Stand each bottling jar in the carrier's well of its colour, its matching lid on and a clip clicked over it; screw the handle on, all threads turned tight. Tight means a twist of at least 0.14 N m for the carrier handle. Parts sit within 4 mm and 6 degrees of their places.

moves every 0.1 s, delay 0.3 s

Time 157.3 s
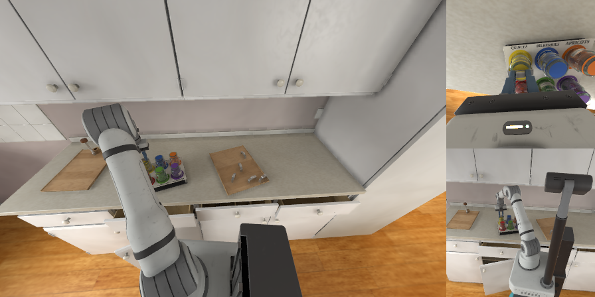C541 R384657401499600501594500535021e428554332 E413541

R500504499
R500498499
R500492499
R500491500
hold
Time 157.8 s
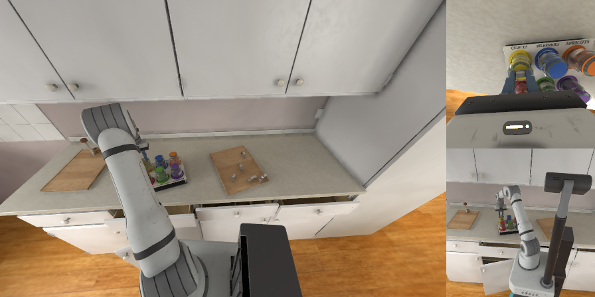C541 R385656400500600500594500535021e429553331 E413541

hold
hold
R500501500
R500503500
R500504499
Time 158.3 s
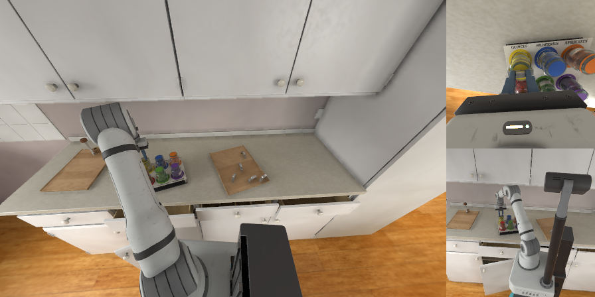C541 R385655400500600500594500535021e429553330 E413541

R500503499500500500515
hold
hold
hold
hold
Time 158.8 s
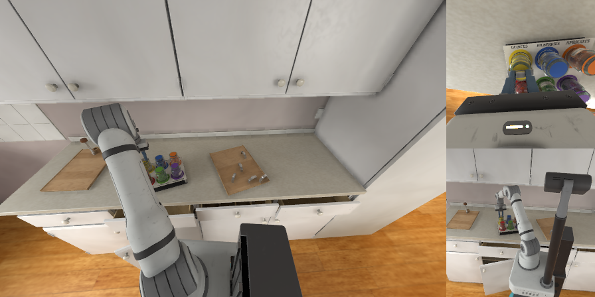C541 R385656400500600500594500535031e429554331 E413541

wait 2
R501492500
R502482500
R506473499500497500500
R514469498500494500500
R530475496500491500500
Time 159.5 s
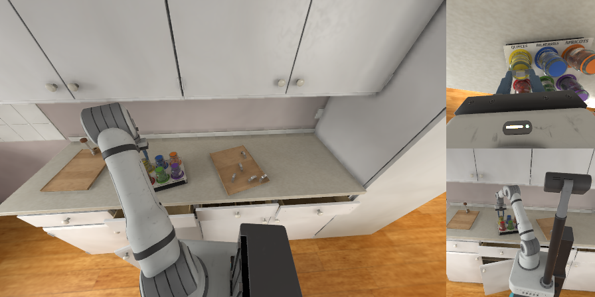C541 R385653400500600500594500535036e430552330 E413541

R545484495500489500503
R553494494500489500500
R555500493500490500500
R554504493499490500500
R554506494499490500500
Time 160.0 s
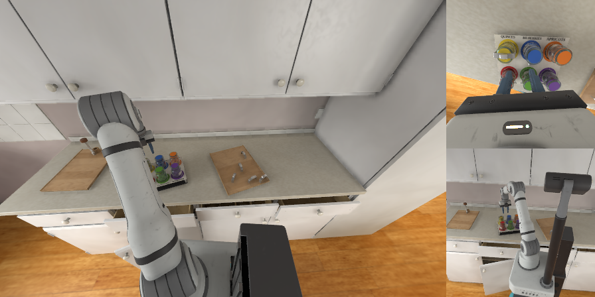C541 R403642398500600500587500550039e441542324 E413541

R554508495500491500500
R554508495500491499500
R554509495500490499500
R553511495500490500500
R553512495500491500500
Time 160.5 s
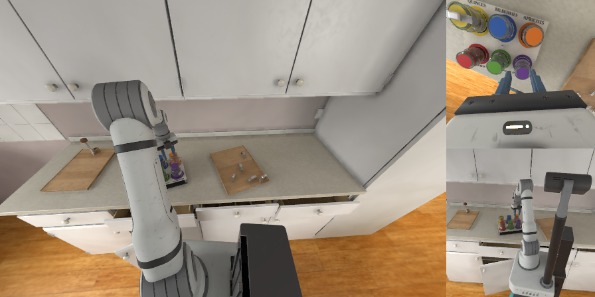C541 R436646395500600500575500566039e454536320 E413541

R553512496500491499500
R553513497500491499500
R553515497500490500500
R553515498500490500500
R552516497500491499500
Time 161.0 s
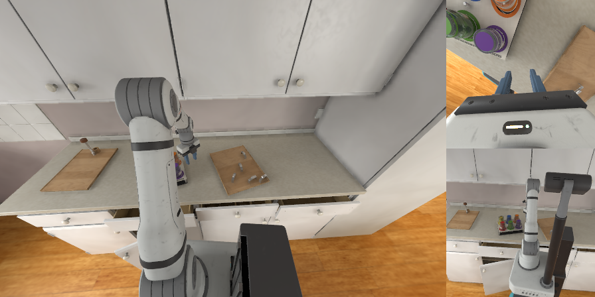C541 R465653393500600500562500579039e466535321 E413541

R552517497500491499500
R551517497500490500500
R551518497500490500500
R550519496500491500500
R546520496500491499500
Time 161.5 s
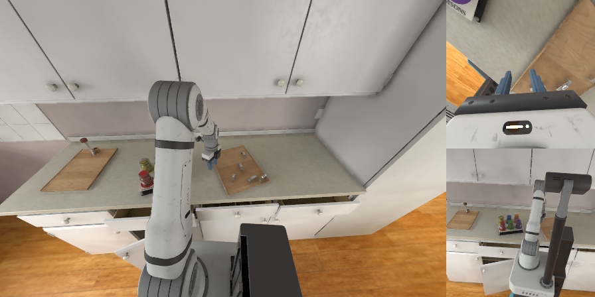C541 R494662391499600500546500589039e480538325 E413541

R541519496500492499500
R529515497500495499500
R517510498500497500500
R507504499
hold
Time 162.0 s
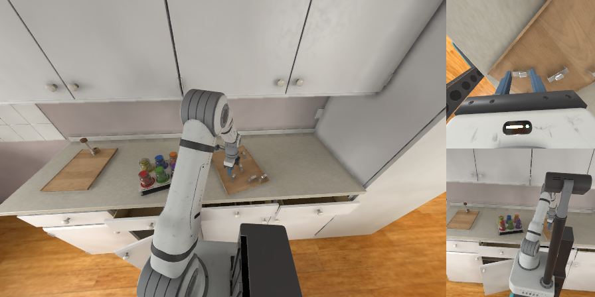C541 R514671389500600500534500594039e492545329 E413541

hold
hold
R500506500
R501513500
R501515500
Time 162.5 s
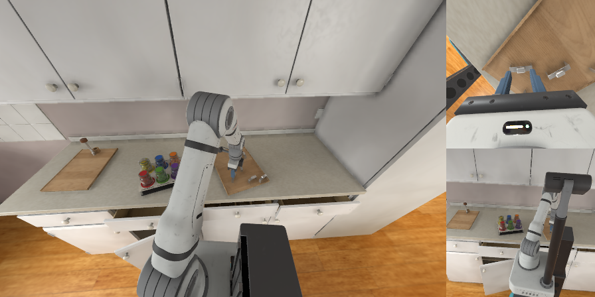C541 R516672389500600500533500594039e494546330 E413541

R500512500
R500507500
R500502500
R500500500
R500500500500500500474
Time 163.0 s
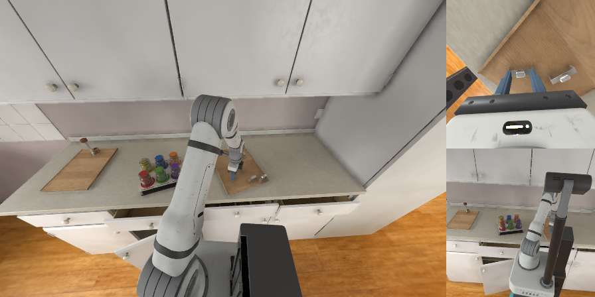C541 R516679389500600500533500594039e495549333 E413541

hold
hold
hold
hold
hold
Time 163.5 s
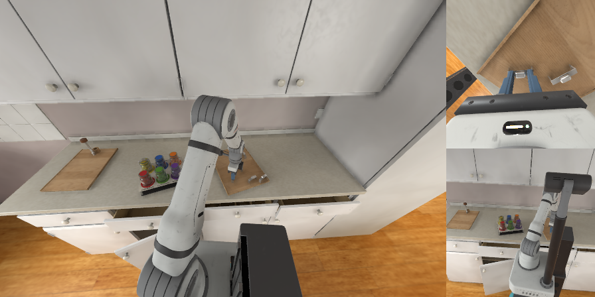C541 R516679389500600500533500594022e495549333 E413541

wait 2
R500491500
R498481500
R488470498500505500500
R476465497500509500500
R464465496500511499500
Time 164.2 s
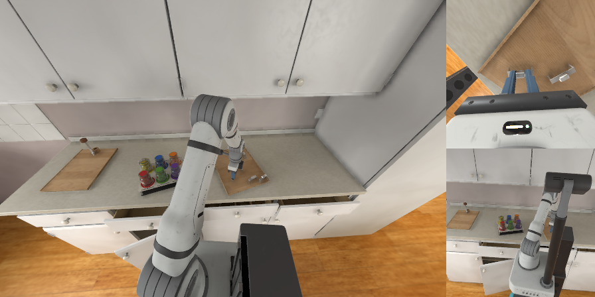C541 R515673389500600500534500594021e494547331 E413541

R456470495500511500500
R452475494500511500500
R450478494500511500500
R449481494499510501500
R448482494499510501500
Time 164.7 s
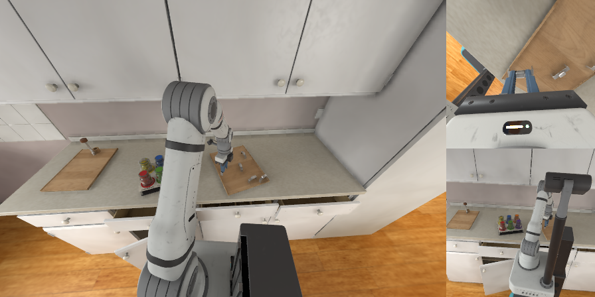C541 R494657386501600500553499585021e481536320 E413541

R448483495500510500500
R448484494500510500500
R447485494500510501500
R447486495500510501500
R447488495500510500500
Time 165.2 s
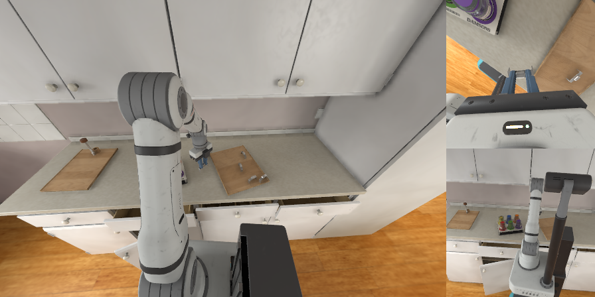C541 R468648383501600500566500575021e469530312 E413541

R447489495500511500500
R446491496500511501500
R446493497500510501500
R446496497500510500500
R445499497500510500500
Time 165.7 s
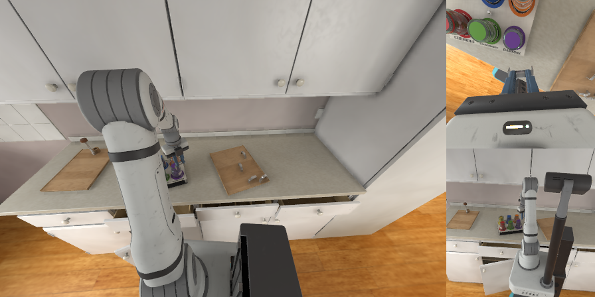C541 R436641380500600500581500558021e458528308 E413541

R445502496500510501500
R446503496500510501500
R450505497500509501500
R455506497500508501500
R467505498500506500500
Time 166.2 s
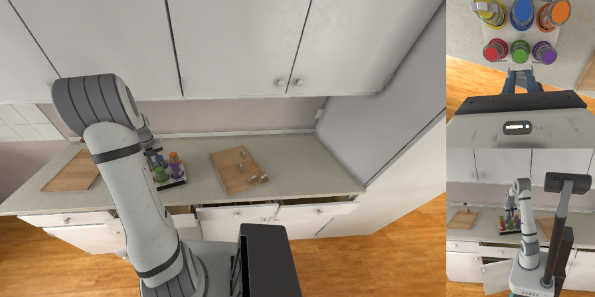C541 R409641378501600500590500544021e446532310 E413541

R480503498500504500500
R492501499
hold
hold
R500500500
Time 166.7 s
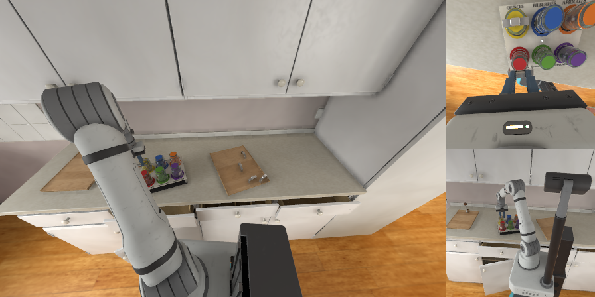C541 R393643377500600499594500535021e438535312 E413541

R500501500
R500507500
R500514500
R499519500
R500520499
R500520499
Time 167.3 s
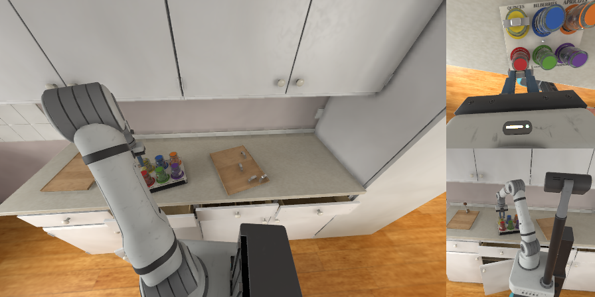C541 R393645377500600500594500535021e437536314 E413541

R500518500
R500516500
R500515500
R501515500
R500518500
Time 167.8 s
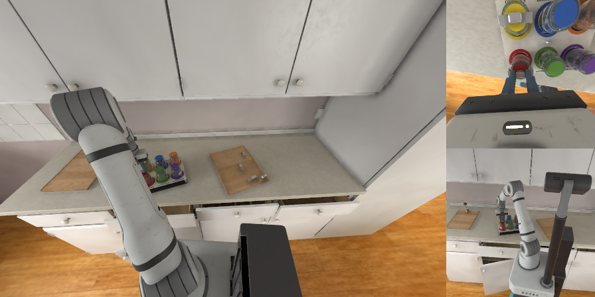C541 R393656377500600500594500535021e435540317 E413541

R500519500
R500517500
R500511500
R500504500
R501497500
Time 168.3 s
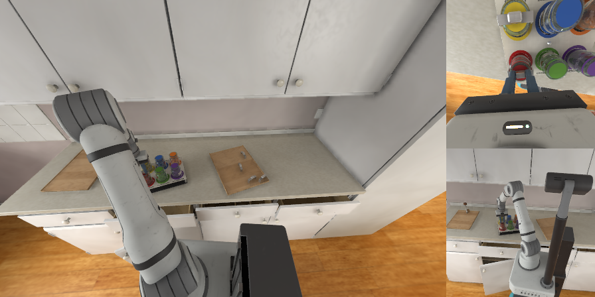C541 R392657378499600500594500535021e434540318 E413541

R501492500
R500491500
hold
R500498500
hold
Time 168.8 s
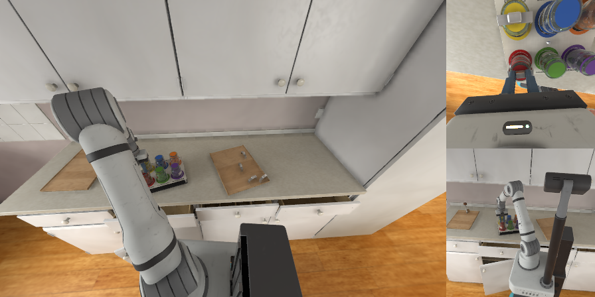C541 R393654377500600499594500535021e435539317 E413541

hold
R500501500
R500503500
R500504499
R500503499500500500515
hold
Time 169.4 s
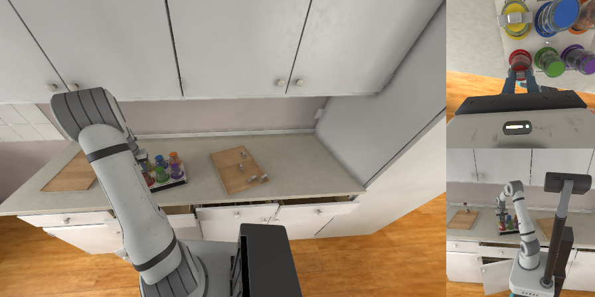C541 R393656377500600499594500535021e435539317 E413541

hold
hold
hold
hold
hold
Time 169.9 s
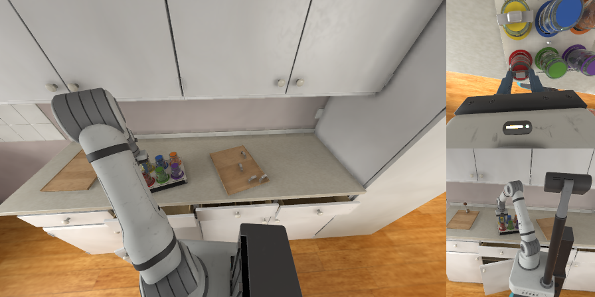C541 R393656377500600500594500535036e435540317 E413541

R500492500
R501482500500501500500
R505474500501505500500
R510471502500509500500
R519475505500513500500
R530483508500517500503
R539491509500519500500
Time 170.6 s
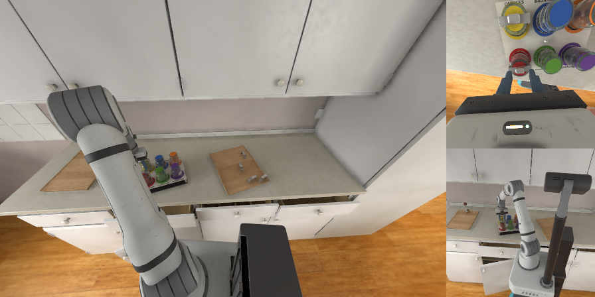C541 R395648377500600500595500530036e438536313 E413541

R545496510500519500500
R549501511500519500500
R552505512500519500500
R553508512500518499500
R553510512500518499500
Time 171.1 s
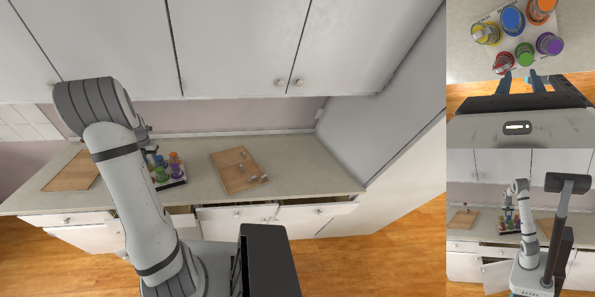C541 R414641382499600500600501498039e449532312 E413541

R553511512500517499500
R553512513500517500500
R552512513500517500500
R552513512500517499500
R552512512501517499500
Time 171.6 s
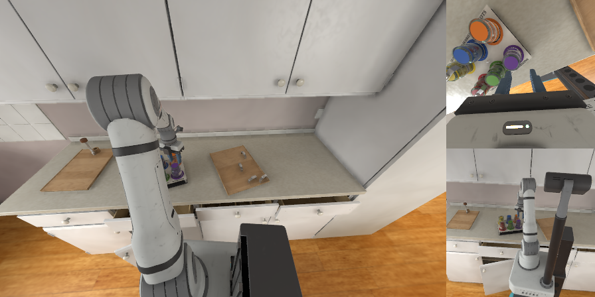C541 R446647389499600500592500461039e460533316 E413541

R552513513500517499500
R553513513500517500500
R552514513500517500500
R552513513501517499500
R552514513500517499500
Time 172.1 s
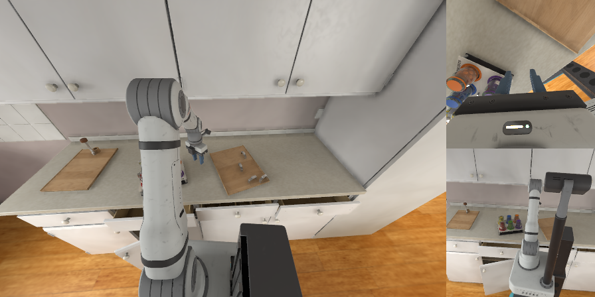C541 R472653396500600499577500436039e472537324 E413541

R551516513500517499500
R551517513500518499500
R550517513500518500500
R550517513500517500500
R547518512501516499500
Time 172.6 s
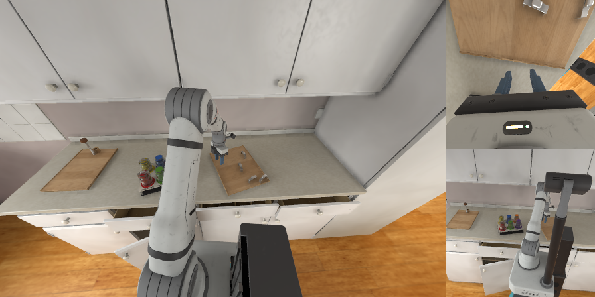C541 R503663404500600500549500413039e486546333 E413541

R541517511501514499500
R529512508500510499500
R517508505500506499500
R507504502
R502501500500501500500
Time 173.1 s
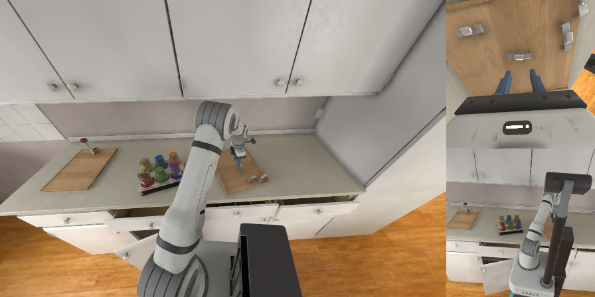C541 R525671409499600500525500403039e499558340 E413541

hold
hold
R499506500
R500513500
R500515501
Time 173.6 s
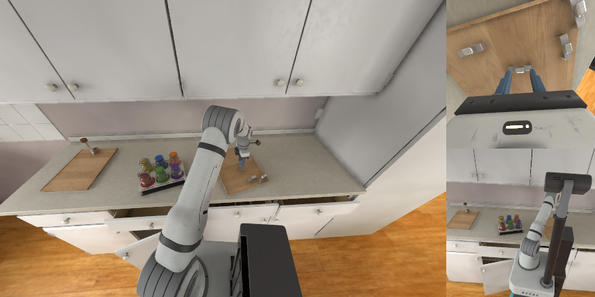C541 R528672410500600500521500402039e500559341 E413541

R500512501
R499507500
hold
hold
R500499500500500500474
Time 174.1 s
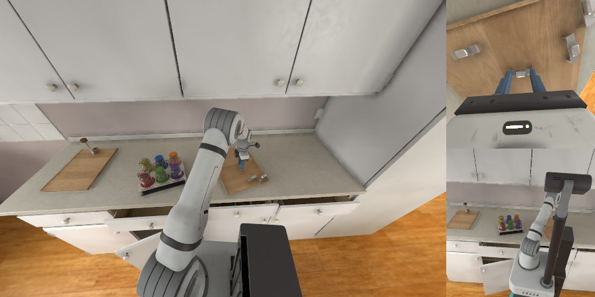C541 R528679410500600500521500402039e501562343 E413541

hold
hold
R500500500
hold
hold
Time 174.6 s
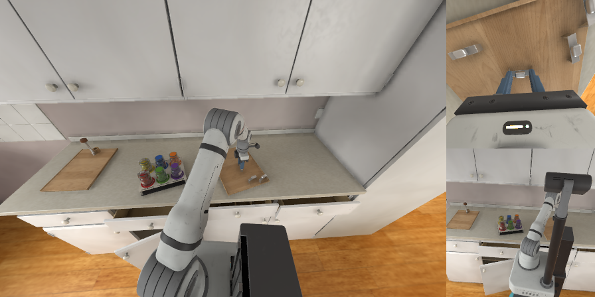C541 R528679410500600500521500402022e501562343 E413541

hold
R500500500500500500490
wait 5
R500492500
R499483500500498500500
R492474499500493500500
R483469498500487500500
R473470496500483500500
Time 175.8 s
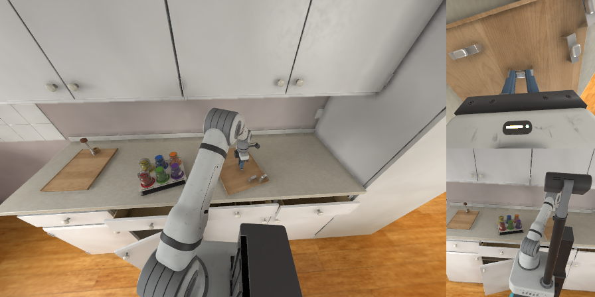C541 R528676410500600500521500402021e500561341 E413541

R464474496500481500500
R458477495500481500500
R454480495500481500500
R452482494500482501500
R450484494499482501500
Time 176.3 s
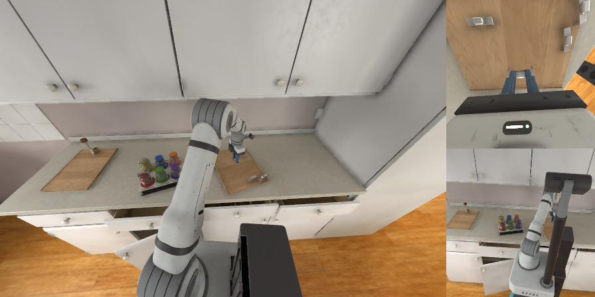C541 R514661409500600500548500412021e490549335 E413541

R449485495499481500500
R449485495500481500500
R449486495500482501500
R449487495500482501500
R448488495500481500500
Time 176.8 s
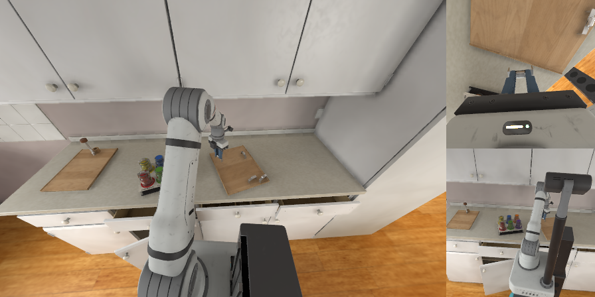C541 R488652406501600500575499434021e476541328 E413541

R448489495500481500500
R448490496500482501500
R448491496499482501500
R448493497499481500500
R447494498500481500500
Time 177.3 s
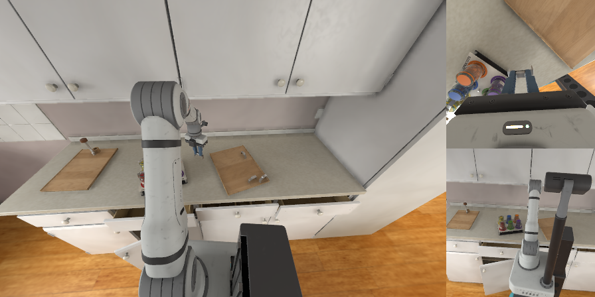C541 R457645403500600500595500468021e464537324 E413541

R448497500500481501500
R449500503500482501500
R451504506500482501500
R452506508500482500500
R455508509500483500500
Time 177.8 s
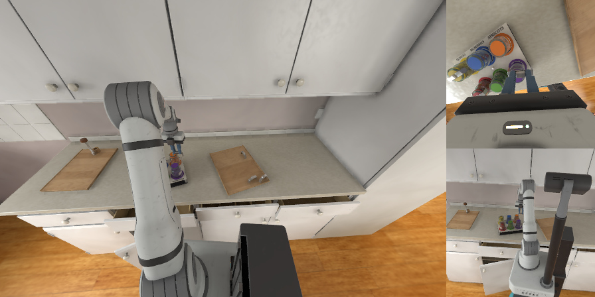C541 R431643402500600500600500500021e452539324 E413541

R461510510500485501500
R473509509500489501500
R484506507500493500500
R492503503
hold
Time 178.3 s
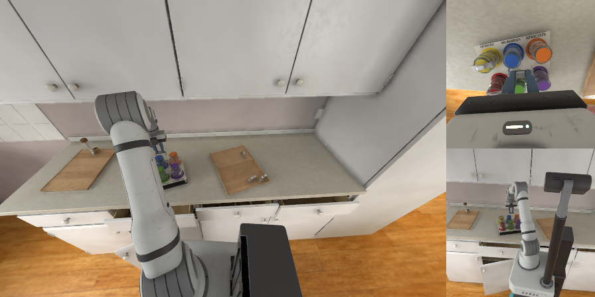C541 R406647406500600500595500532021e441547331 E413541

R501500500500500501500
hold
R501499500500500500500
R500500500
R500506500
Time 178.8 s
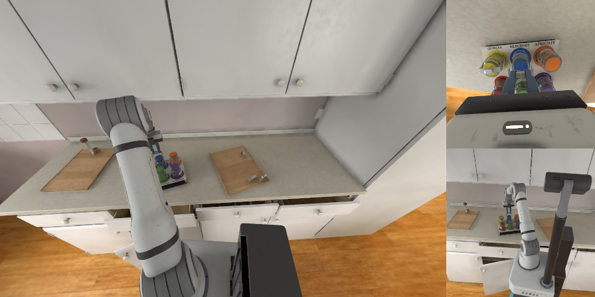C541 R404648407500600500594501534021e439549332 E413541

R500512500
R500517500
R500518500
R500518500
R500516500
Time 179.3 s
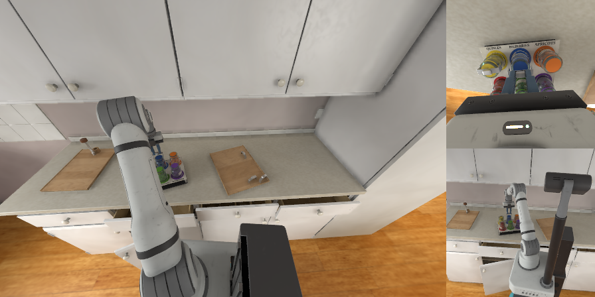C541 R404651407500600500594500534021e439550333 E413541

R500515499
R500519500
R500520500
R500518500
R500511500
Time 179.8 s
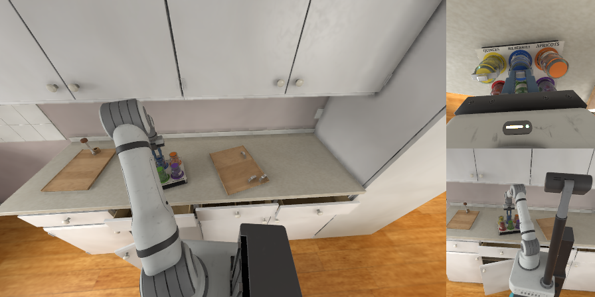C541 R403656408500600501594500534021e438552335 E413541

R500504500
R500498500
R500492500
R501491499
R501494499
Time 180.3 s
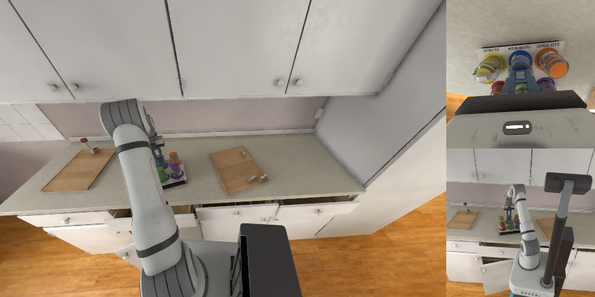C541 R404656407500600500594500534021e438552334 E413541

hold
hold
hold
R500501500
R500503500
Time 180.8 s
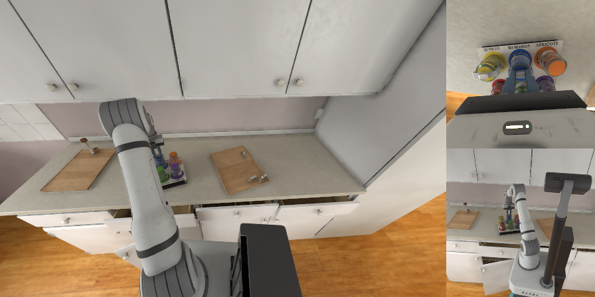C541 R404655407500600500594500534021e439551333 E413541

R500504500
R500503499500500500515
hold
hold
R500501500
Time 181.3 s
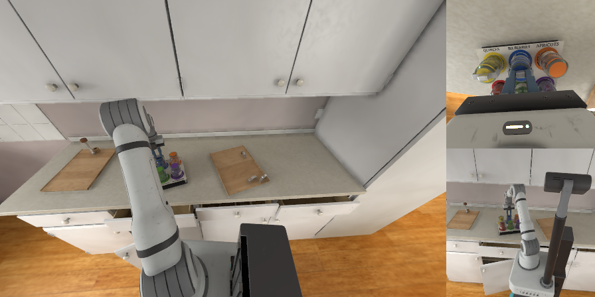C541 R404656407500600500594500534021e438552334 E413541

hold
hold
hold
R500492500
R501483500
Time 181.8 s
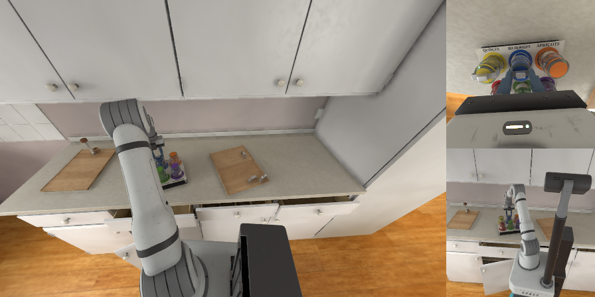C541 R404656407500600500594500534036e438552334 E413541

R504476498500503500500
R510474497500507500503
R523480493500512500500
R537489490500515500500
R547497490500516500500
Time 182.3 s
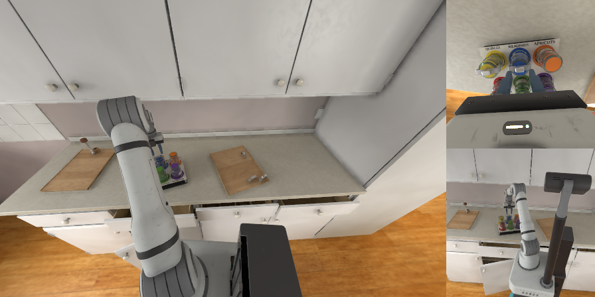C541 R406647407500600500595500530036e441548331 E413541

R551503493500516500500
R552507499500517500500
R552509504500517499500
R551510509500516499500
R551511511500516500500
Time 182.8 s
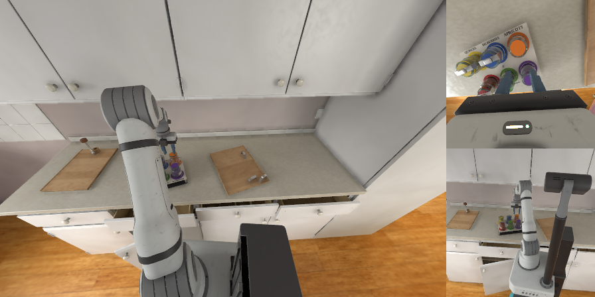C541 R433647403499600500600501497039e453540326 E413541

R551511513500516500500
R550511514500516499500
R549512515500516499500
R549512516500516500500
R550512517500516500500
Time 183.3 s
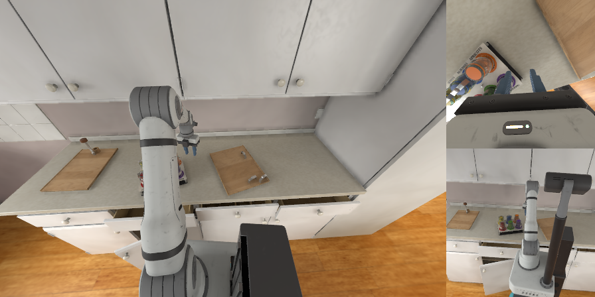C541 R461653410500600500594500466039e465543332 E413541

R549512517500515499500
R548512518500515499500
R549512518501516500500
R549513518501516500500
R549513518500516499500
